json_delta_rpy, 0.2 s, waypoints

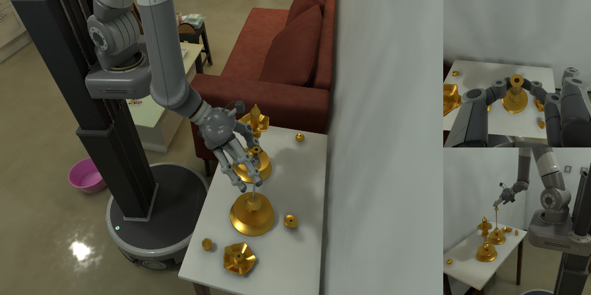R 492 -306 1060, 73 -11 -67, -15 -99 0, 12, tips 0 -21 175, 30 101 174, 0 15 177, -30 95 176. Base. Camera 467 -830 1672, -8 66 -74, 100 8 -4

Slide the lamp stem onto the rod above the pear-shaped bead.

{"arm": {"position": {"x": 2.0, "y": -0.5, "z": -6.4}, "rotation": {"roll": 0.0, "pitch": 0.1, "yaw": -0.1}, "grip": 0.00, "thumb": {"thumb_x": 0.0, "thumb_y": 17.3, "thumb_z": -6.8}, "index": {"index_x": 0.0, "index_y": 6.4, "index_z": -4.6}, "middle": {"middle_x": 0.0, "middle_y": -26.6, "middle_z": -13.1}, "ring": {"ring_x": 0.0, "ring_y": -0.2, "ring_z": 0.1}}, "base": {"forward": 0.5, "left": 0.0, "turn_left": 0.1}}
